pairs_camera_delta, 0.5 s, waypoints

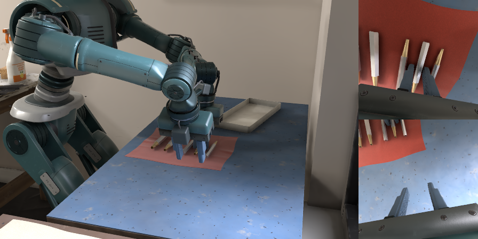R 26 81 982, 13 74 66, 94 12 -31, 42. L 62 72 1237, -2 95 30, 94 12 -31, 20. Base. Camera 475, 1 -95 -32

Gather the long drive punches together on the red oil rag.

R: position x=+0 y=+0 z=+0 grip=+1 | L: position x=+0 y=-11 z=-4 rotation rx=+0.1 ry=-0.1 rz=+0.1 grip=+1 | base forward=+0 left=+0 turn_left=+0.0
